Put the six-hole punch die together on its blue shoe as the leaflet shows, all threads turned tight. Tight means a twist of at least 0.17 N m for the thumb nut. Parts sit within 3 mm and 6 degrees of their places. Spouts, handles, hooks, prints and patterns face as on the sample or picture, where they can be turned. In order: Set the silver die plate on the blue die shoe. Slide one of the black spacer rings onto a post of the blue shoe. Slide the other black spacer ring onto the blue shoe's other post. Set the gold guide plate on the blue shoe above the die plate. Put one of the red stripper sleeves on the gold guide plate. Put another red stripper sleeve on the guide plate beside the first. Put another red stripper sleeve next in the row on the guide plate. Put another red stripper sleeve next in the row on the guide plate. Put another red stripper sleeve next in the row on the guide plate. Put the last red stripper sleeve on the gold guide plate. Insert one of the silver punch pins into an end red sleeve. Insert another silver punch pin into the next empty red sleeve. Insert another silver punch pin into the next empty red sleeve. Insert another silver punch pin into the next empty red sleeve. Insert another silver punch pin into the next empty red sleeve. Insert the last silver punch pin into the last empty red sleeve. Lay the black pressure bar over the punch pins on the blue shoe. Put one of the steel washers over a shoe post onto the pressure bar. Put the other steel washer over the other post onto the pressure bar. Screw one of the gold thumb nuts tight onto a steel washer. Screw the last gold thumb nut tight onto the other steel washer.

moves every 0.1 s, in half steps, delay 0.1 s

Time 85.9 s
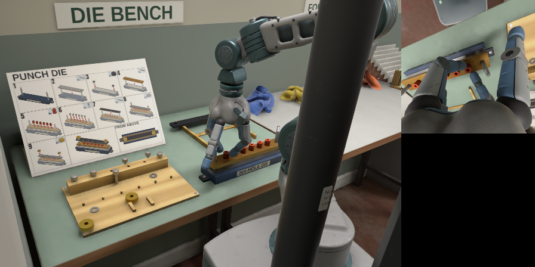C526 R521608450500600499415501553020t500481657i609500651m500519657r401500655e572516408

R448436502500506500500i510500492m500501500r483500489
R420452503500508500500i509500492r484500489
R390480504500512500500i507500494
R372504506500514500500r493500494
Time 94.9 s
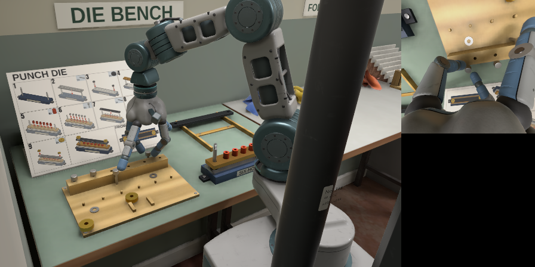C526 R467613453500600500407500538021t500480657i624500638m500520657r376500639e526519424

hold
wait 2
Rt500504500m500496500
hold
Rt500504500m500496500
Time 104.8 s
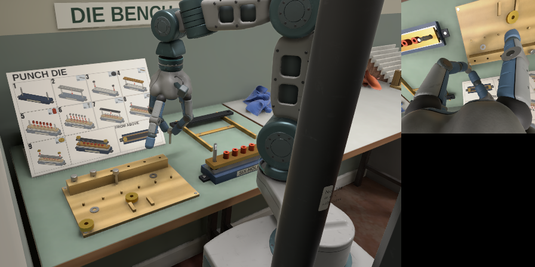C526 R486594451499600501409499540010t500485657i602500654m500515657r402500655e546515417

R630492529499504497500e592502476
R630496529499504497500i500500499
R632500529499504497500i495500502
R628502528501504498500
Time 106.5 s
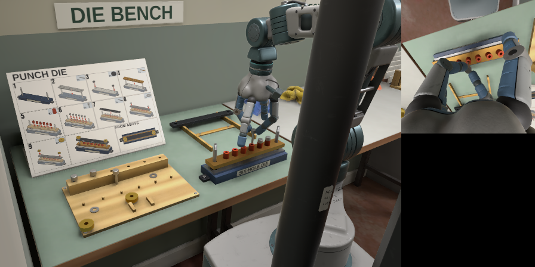C526 R540598462501600500411501546010t500485657i597500656m500515657r403500656e577516404

R500518500
R501524498
R500530500
R500532500
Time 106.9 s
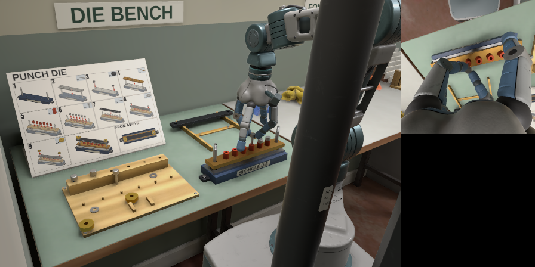C526 R540602462501600500411501546010t500485657i597500656m500515657r403500656e577516404

R500526500
R500516500
R500508500
hold
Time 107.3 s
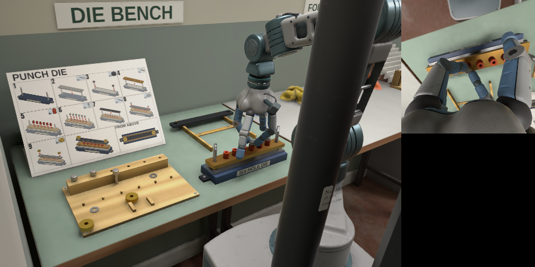C526 R540608462501600500411501546010t500485657i597500656m500515657r403500656e576515406

hold
R500500500500494500500t500505497m500492496
R500500500500490500500t500502499m500497499
R500502500500488500500t500499500m500501500
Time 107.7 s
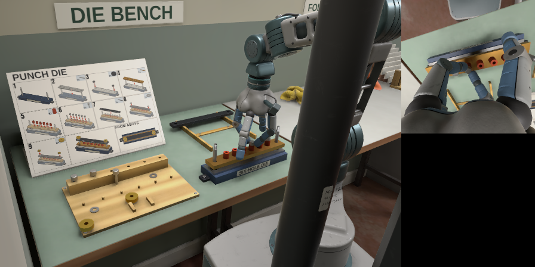C526 R540608462501600500410501544010t500485657i597500656m500515657r403500656e576515406

R500500500500488500500t500497500m500503500
R500490500t500496500m500503500
R498478499
R491468497500496500500i510500495m500502500r490500495
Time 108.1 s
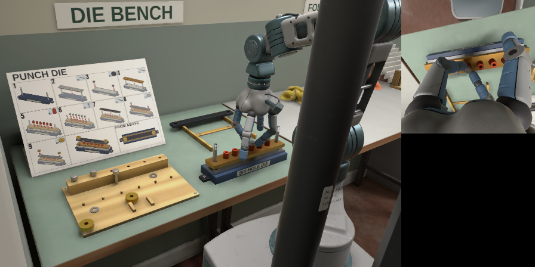C526 R540607462501600500407501537016t500482657i597500656m500517657r403500656e576515406

R476466489500492500500t500499500i515500492m500502500r482500490
R442472479500482500500t500499501i515500491r482500489
R408480466500472500500t500499501i514500490m500502501r486500490
R382490457498464499500i512500491r489500491
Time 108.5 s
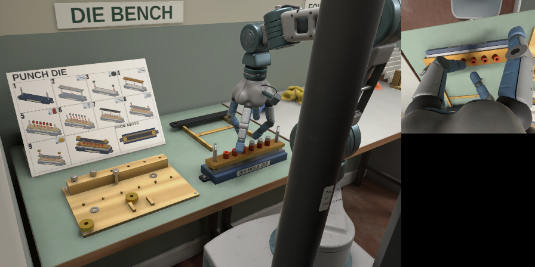C526 R534601460501600501405500531020t500480657i610500649m500519657r388500648e576516405

R371496451497462501500i509500493
R367502449499460502500i506500495r495500496
R367504449499458502500
R367506451499460502500
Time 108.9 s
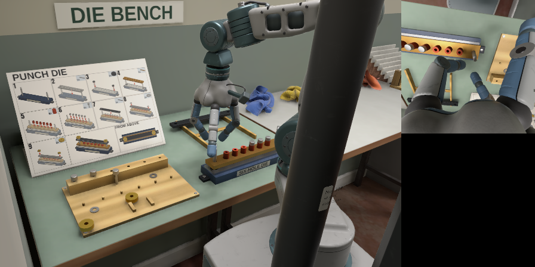C526 R508600450501600500400501505022t500480658i622500640m500521658r377500639e565515412

R367508451499460502500i501500499
R369512452499460502500
R369514450499460502500
R370518452501460503500
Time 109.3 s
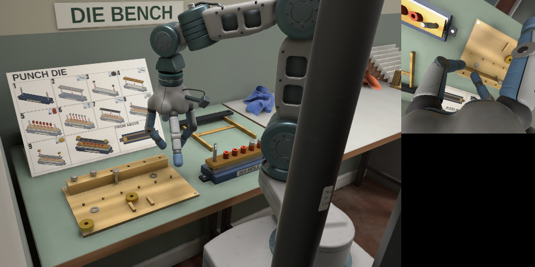C526 R480601440501600500403501475022t500480658i624500638m500521658r376500638e545515417

R376522455501462503500
R399526463499468502500
R427530473499478502500
R462538488501488503500
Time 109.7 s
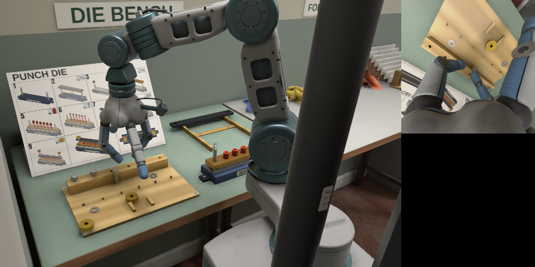C526 R455606430501600500413501450022t500480658i624500638m500521658r376500638e522518417

R486542497
R499532502
R501518503
hold
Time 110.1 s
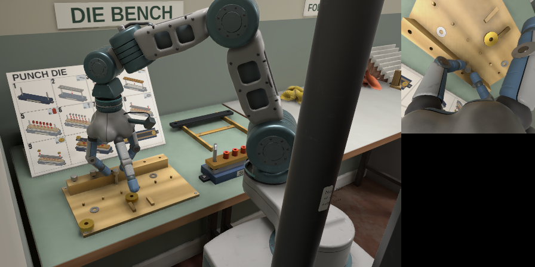C526 R450613429500600500416500446022t500480658i624500638m500521658r376500638e515520417

hold
hold
Rt500506500m500494500
hold
Rt500506500m500494500
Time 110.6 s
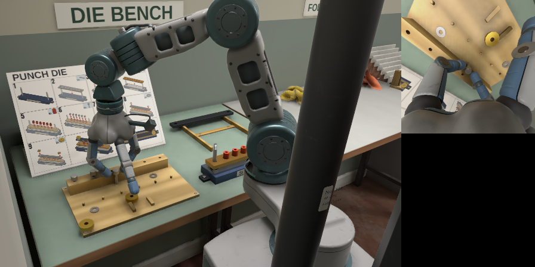C526 R450614429500600500416500446020t500481658i624500638m500520658r376500638e515520417

Rt500506500m500494500
Rt500503498i499500501m500495497
Rt500505496i495500504m500490494r503500502
Rt500508494i493500506m500486491r507500506
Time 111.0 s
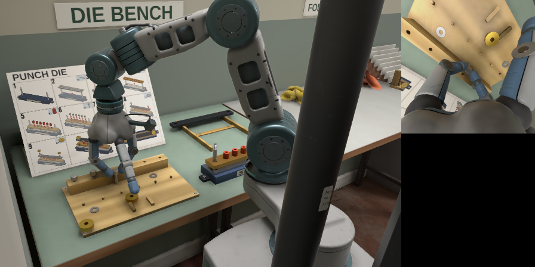C526 R450614429500600500416500446012t500486659i624500638m500516659r376500638e515520417

Rt500508496i493500505m500487493
R500496500i493500505m500488494r507500505
R500486500i493500505r507500505
R500466500i493500505r507500505
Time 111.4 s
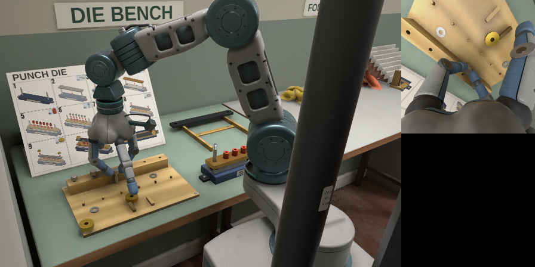C526 R450614429500600500416500446010t500486657i616500644m500515657r383500644e515520417

R500440500i493500505r507500505
R508432503500502500500i493500504r507500505
R521444506500508500500i493500504r507500504
R550460516500518500500i493500504r507500504
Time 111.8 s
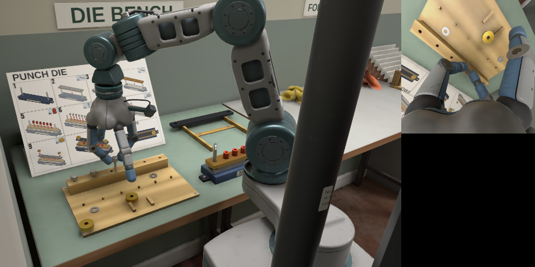C526 R450604429500600500416500446010t500486657i608500650m500515657r392500650e519519416

R581470530498528499500
R605474539498536499500i495500503r506500503e597486508
R621480542501542498500e607490505
R626484544501546498500
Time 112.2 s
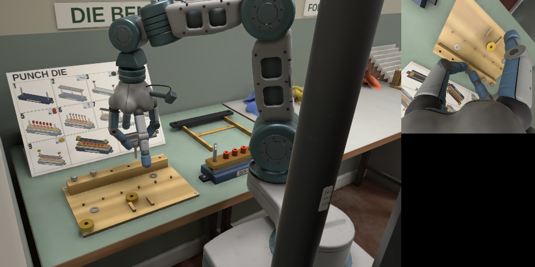C526 R465596434499600500407499463010t500486657i601500654m500515657r399500654e534516417

R625488544498546499500i498500501r502500501
R624490545498546499500
R626492546499544497500
R626496544501544498500
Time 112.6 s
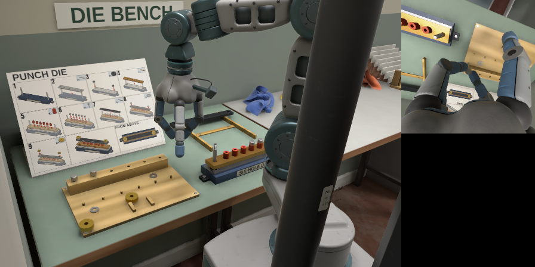C526 R492594444499600500400499495010t500486657i598500656m500515657r402500656e557515414

R626498544501546498500
R623502543501544498500
R616508543499542497500
R596514535498534499500
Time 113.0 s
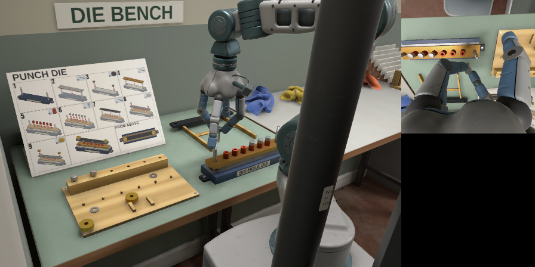C526 R518593453499600500404499527010t500486657i598500656m500515657r402500656e573516407

R568518525500524500500
R538518514501514498500
R513514505
R502508501
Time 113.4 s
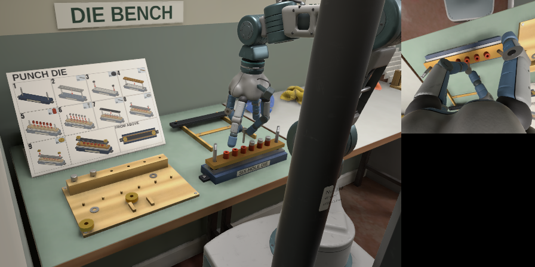C526 R534597458499600500411500545010t500486657i598500656m500515657r402500656e577516403

hold
hold
hold
R497506501
R497510501
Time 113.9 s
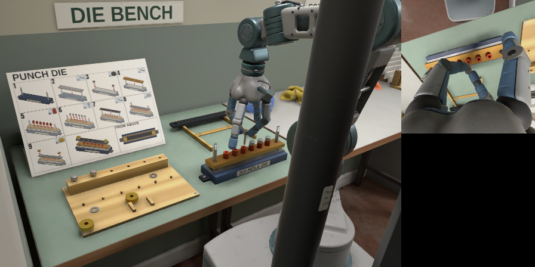C526 R534598458500600500411500545010t500486657i598500656m500515657r402500656e577516403

R500512500
R500512500
R500518500
R500524500
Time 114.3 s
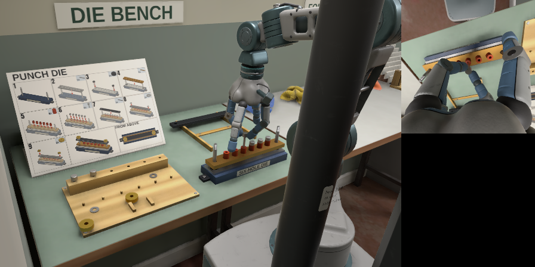C526 R534600458500600500411500545010t500486657i598500656m500515657r402500656e576516404

R500530500
R501532498
R501526498
R500518500
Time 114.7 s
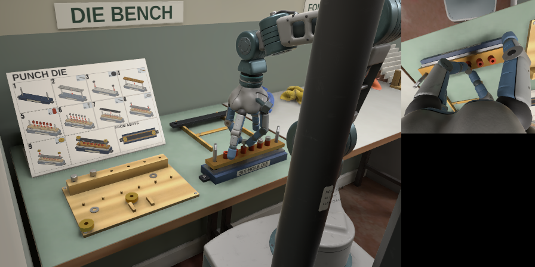C526 R534606458500600500411500545010t500486657i598500656m500515657r402500656e575516405

hold
R500502500
hold
hold
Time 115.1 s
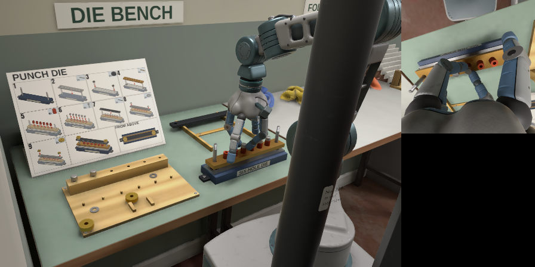C526 R534608458500600500411500545010t500486657i598500656m500515657r402500656e575516406

hold
R500500500500506500500t500504498m500493497
R500500500500510500500t500501500m500499500
R500502500500512500500t500498500m500502500
R500500500500512500500t500496500m500504500
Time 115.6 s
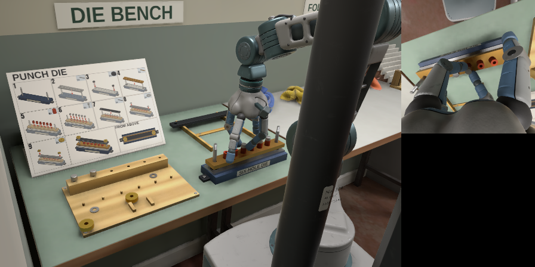C526 R534608458500600500413500549011t500485657i598500656m500515658r402500656e575516406

R500492500t500495499m500504499
R498480499t500496500i502500499r498500499
R489466496500502500500i514500492m500502500r486500492
R471454492i515500491r483500490
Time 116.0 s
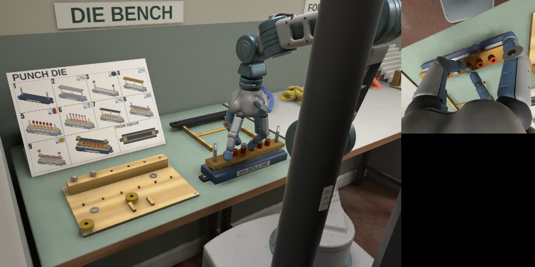C526 R534607458500600500415500553020t500480657i598500656m500519657r402500656e575516405

R437456481500502500500i515500491r483500489
R405464469500504500500i513500491r487500490
R384476462500506500500i511500491r490500492
R378488460500506500500
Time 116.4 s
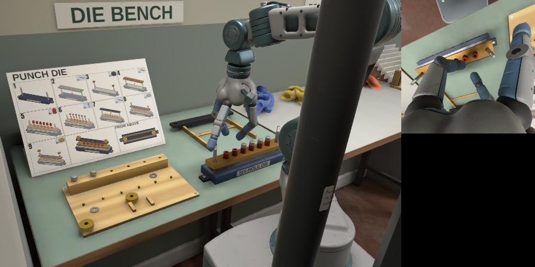C526 R522598454500600500417500555022t500480657i616500645m500520657r383500644e572516406

R376496461500506500500i504500496
R374502460499506502500r499500499
R374506460499506502500r499500499
R376510461499506502500i501500499
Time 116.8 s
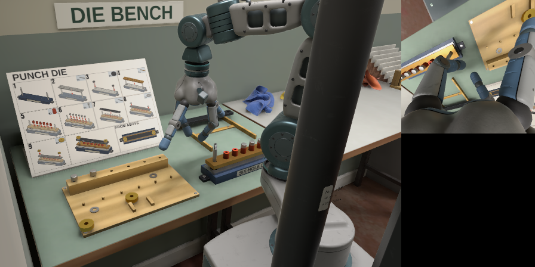C526 R496596446501600500419500559022t500480657i623500639m500520657r377500639e557515412

R376514461499506502500
R376516461499506502500
R377518459499506502500
R376522461501506503500
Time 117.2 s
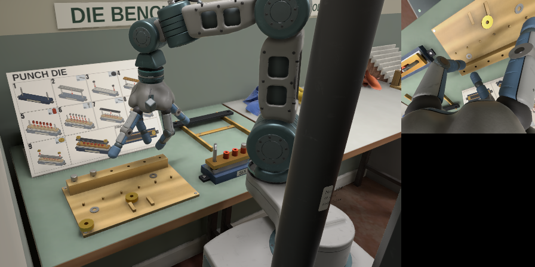C526 R469599438501600500422501563022t500480657i624500638m500520657r376500638e535515415

R380526462501506503500e395522502
R389530466
R416532473499504502500
R442534483
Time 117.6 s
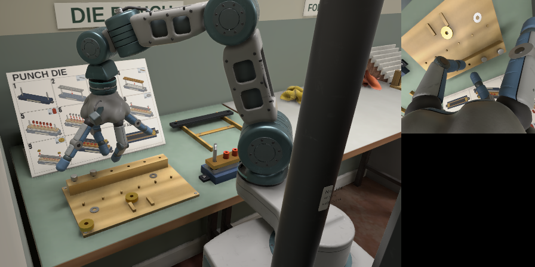C526 R444604429501600500425501566022t500480657i624500638m500520657r376500638e512519415

R470538493
R491542501
R500532500
R502514501
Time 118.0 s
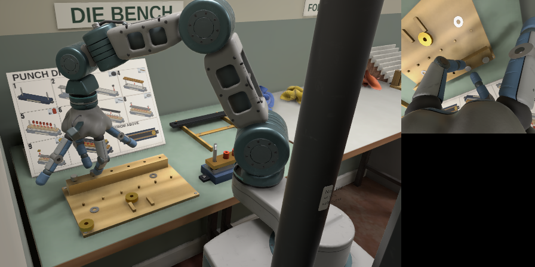C526 R436611427501600500426501567022t500480657i624500638m500520657r376500638e503523415

R502504501
hold
hold
hold
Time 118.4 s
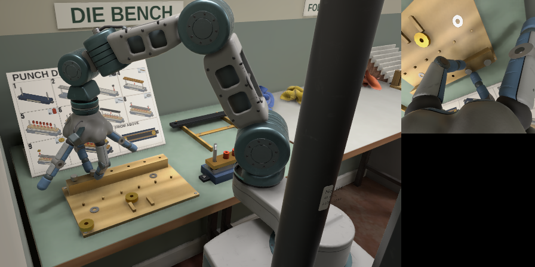C526 R437614427500600500426500567022t500480657i624500638m500520657r376500638e503523415

Rt500505500m500495500
hold
Rt500505500m500495500
Rt500505500m500495500
Rt500501499m500497499
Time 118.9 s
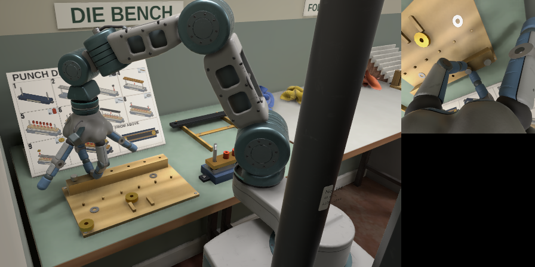C526 R437614427500600500426500567013t500484658i624500638m500516658r376500638e503523415

Rt500504497i499500501m500493496r501500501
Rt500506496i495500504m500488493r505500505
Rt500508496i493500506m500488493r507500506
R500494500i493500506r507500506
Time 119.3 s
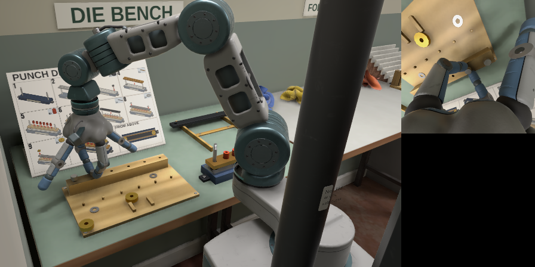C526 R437614427500600500426500567011t500485657i621500641m500515657r379500641e503523415

R500484500i493500505r507500505
R500464500i493500505m500489495r507500505
R500438500i493500505r507500505
R509432503i493500505r507500505
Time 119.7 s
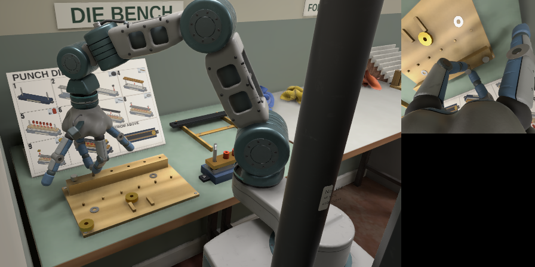C526 R436609427500600500426500567010t500485657i612500648m500515657r387500647e504522415

R527444508500498500500i493500505m500489494r507500505
R558460517500496500500
R592470527501492498500i498500501r501500501
R617476534501490498500i502500498r497500498
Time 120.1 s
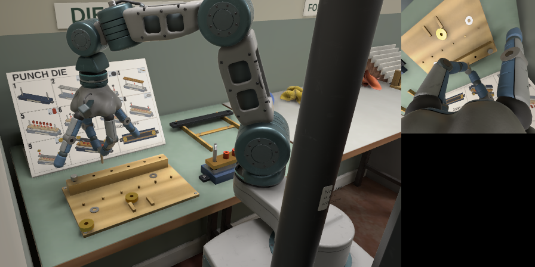C526 R445598429499600500424500565010t500486657i605500653m500515657r395500653e512519414

R629482539500490500500
R632486540498490499500i498500501r497500498
R634488541499488497500i494500503
R634490541499488497500
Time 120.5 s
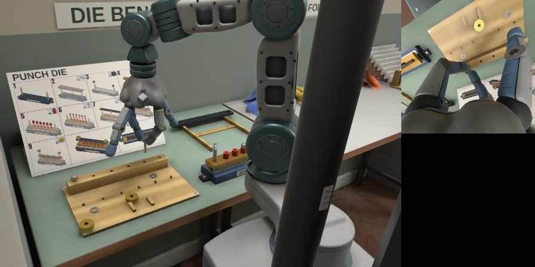C526 R471595437499600500420499559010t500486657i605500652m500515657r391500651e536515415

R635494539499490497500
R635496539499490497500i495500502
R632498540501488498500
R630502539501488498500
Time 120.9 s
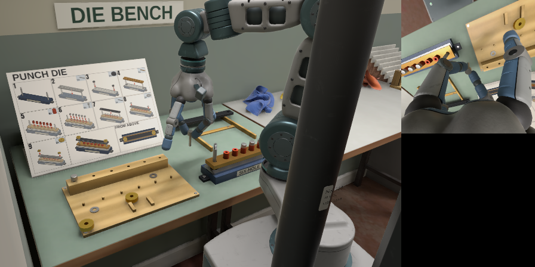C526 R499593446499600500415500553010t500486657i599500655m500515657r391500650e559515411

R627508538501490498500
R607514533499492497500e556504476
R576518524499494497500e535500487
R544518514
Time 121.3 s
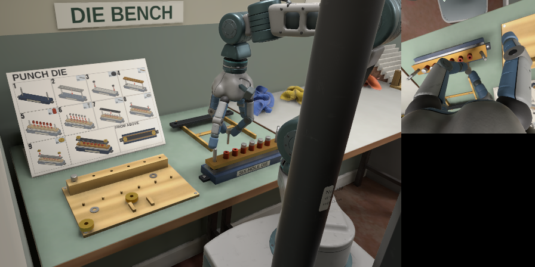C526 R524595453500600499411500547010t500486657i597500655m500515657r391500650e574517404

R517516506
R504510501
hold
hold
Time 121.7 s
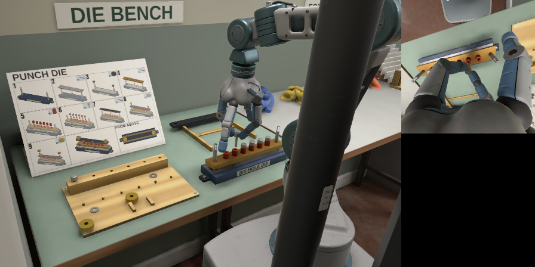C526 R527598454500600499411501546010t500486657i597500655m500515657r391500650e576516404

hold
R500504500
R500510500
R500512500
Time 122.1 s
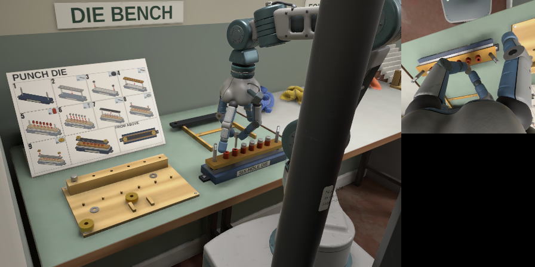C526 R527599454500600499411501546010t500486657i597500655m500515657r391500650e576516404

R500512500
R500516500
R500524500
R500530500
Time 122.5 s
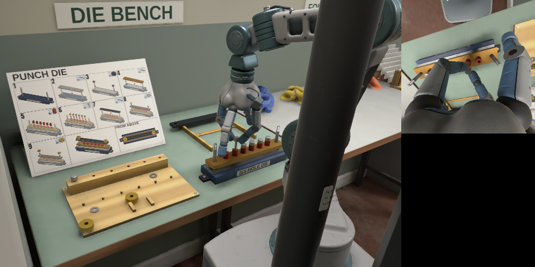C526 R527602454501600499411501546010t500486657i597500655m500515657r391500650e575516404

R500532500
R500526500
R500518500
R500508500
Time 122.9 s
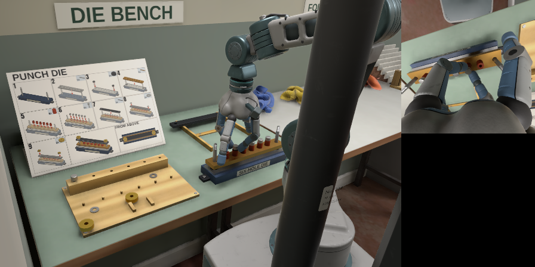C526 R527608454501600499411501546010t500486657i597500655m500515657r391500650e574516406

hold
hold
R500500500500494500500t500503498m500494497
R500500500500490500500t500500499m500499500
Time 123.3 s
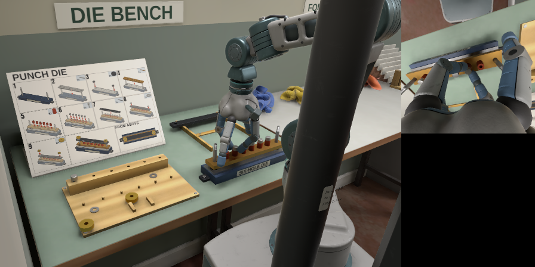C526 R527608454500600499411501545010t500486657i597500655m500515657r391500650e573516406

R500500500500488500500t500498500m500502500
R500500500500488500500t500497500m500503500
R500490500500492500500
R500478500i502500499m500502500r499500499
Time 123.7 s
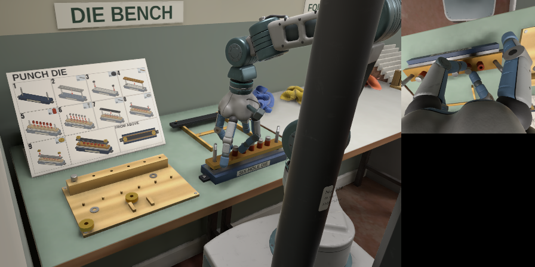C526 R527608454501600499407501538016t500483657i597500655m500517657r391500650e574516407

R496458499i512500494m500502500r493500495
R487446495t500499500i518500489r490500492
R456452486t500499501i515500491r490500492
R424466476500500500500t500499501i513500491r491500493
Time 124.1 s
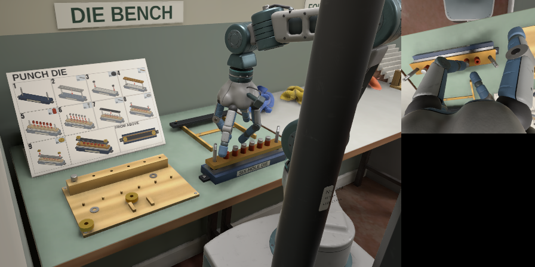C526 R525599453500600500407500538019t500481657i610500649m500519657r384500645e575516405

R393482465i509500493
R377492459i508500494r496500496
R367498456
R365502455
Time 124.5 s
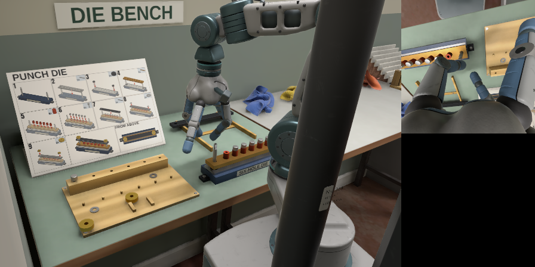C526 R502596446501600500407501538020t500480658i622500640m500519657r377500639e566516410

R367508456i501500499
R367510456
R366512457
R366516457
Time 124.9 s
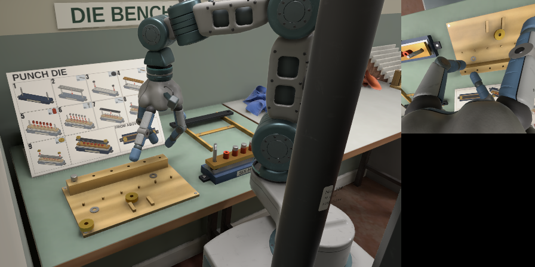C526 R474597436501600500407501538020t500480658i624500638m500519657r376500638e543515415

R368518458501500503500
R368520458
R370524459
R376530461
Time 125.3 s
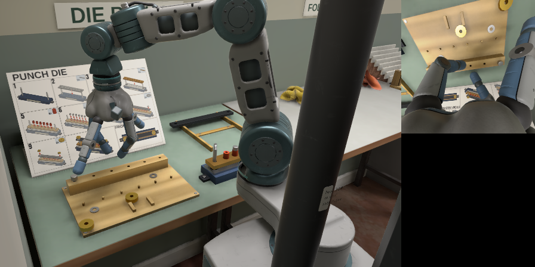C526 R447601427501600500407501538020t500480658i624500638m500519657r376500638e518518414

R399532467
R425534477
R461538490
R485544499
